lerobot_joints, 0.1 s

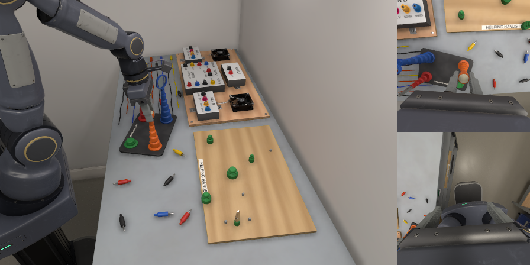R joints -61 23 -9 87 -9 87 55, 303 55 324, 0 0 -100, 0 -100 0, 110. L joints 108 -10 -2 122 17 45 -58, -6 507 142, 6 12 -99, 89 -47 0, 24. Torso joints 533. Base. Camera 711 337 671, -70 32 -64, 44 90 -3
{"right_j1.pos": -61.4, "right_j2.pos": 22.7, "right_j3.pos": -8.8, "right_j4.pos": 87.0, "right_j5.pos": -8.6, "right_j6.pos": 86.8, "right_j7.pos": 54.6, "right_grip.pos": 100, "left_j1.pos": 108.0, "left_j2.pos": -10.3, "left_j3.pos": -2.0, "left_j4.pos": 122.0, "left_j5.pos": 17.0, "left_j6.pos": 45.1, "left_j7.pos": -58.0, "left_grip.pos": 22, "t1.pos": 532.6, "forward.pos": 0.0, "left.pos": 0.0, "turn_left.pos": 0.0}

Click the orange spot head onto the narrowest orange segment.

{"right_j1.pos": -61.3, "right_j2.pos": 22.7, "right_j3.pos": -8.8, "right_j4.pos": 87.2, "right_j5.pos": -8.6, "right_j6.pos": 86.6, "right_j7.pos": 54.5, "right_grip.pos": 100, "left_j1.pos": 108.1, "left_j2.pos": -10.6, "left_j3.pos": -2.0, "left_j4.pos": 121.7, "left_j5.pos": 16.7, "left_j6.pos": 45.7, "left_j7.pos": -57.7, "left_grip.pos": 41, "t1.pos": 533.2, "forward.pos": 0.0, "left.pos": 0.0, "turn_left.pos": 0.0}
